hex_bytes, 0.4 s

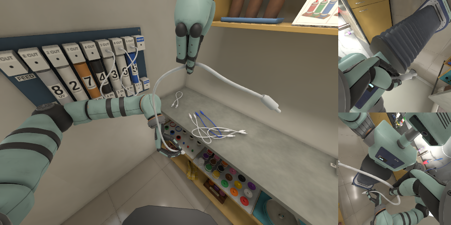R 38 72 206, 7 96 27, -41 27 -87, 0, tips 10 39 105, 14 44 106, 5 38 53. L 31 372 210, 88 37 -31, 46 -43 78, 1, tips 12 -32 104, 17 -48 105, 4 -42 104. Base. Head 4 40. Camera 1502, 0 67 75, 100 0 0

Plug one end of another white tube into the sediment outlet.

6E39387D17B56438F6FFF8008008008008008008008008008987DB4B07287CF720FFF800800800800800800800800800800800800800800
